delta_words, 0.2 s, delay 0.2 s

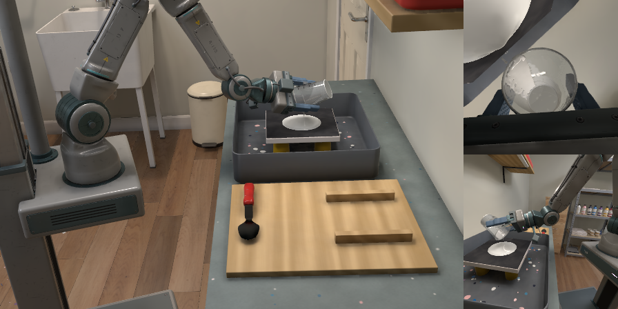R 191 571 1440, 93 26 25, -4 -61 79, 69. Base. Camera 734, -3 46 89, 100 6 0

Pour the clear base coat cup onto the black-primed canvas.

R right 0 tipaway 0 close 2 B500500500
